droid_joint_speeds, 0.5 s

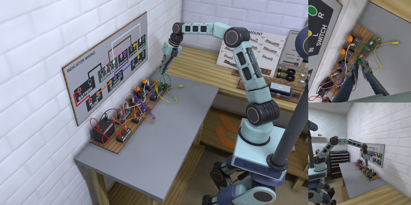R joints 45 41 23 68 1 63 16, 619 -272 189, 29 15 -95, -65 -69 -31, 11. Torso joints 341. Base. Camera 147 967 1009, 31 -71 -63, -92 -40 0

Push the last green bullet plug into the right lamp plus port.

[0.12, 0.00, 0.14, 0.35, -0.12, -0.79, -0.52, 1.00, 0.002, 0.000, 0.000, 0.000]
